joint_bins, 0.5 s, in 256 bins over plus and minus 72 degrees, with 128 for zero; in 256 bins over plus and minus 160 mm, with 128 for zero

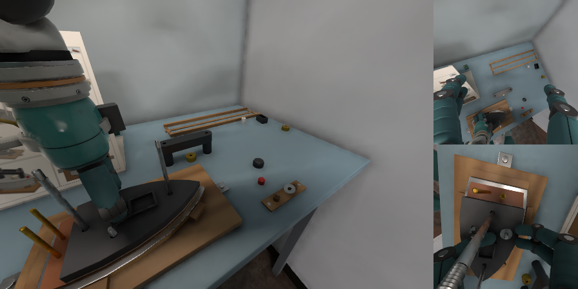R joints 122 11 -109 91 -70 52 -124, 349 116 46, 1 1 -100, 79 61 1, 28, tips 0 -24 129, 12 22 130, -12 22 131. L joints 119 55 -69 93 -87 86 -22, 536 63 403, 48 -16 -86, -4 -99 16, 126, tips 0 75 145, 12 -74 147, -12 -74 147. Torso joints 473. Base. Head -8 32. Camera 197 -12 226, 84 -12 -53, -14 -99 0

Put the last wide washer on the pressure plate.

130 130 130 129 130 131 127 59 128 128 128 128 128 128 128 129 128 128 128 128 128 128 128 128 255 128 128 128 128 128 128 128 128 128 128 128 128 128 128 128
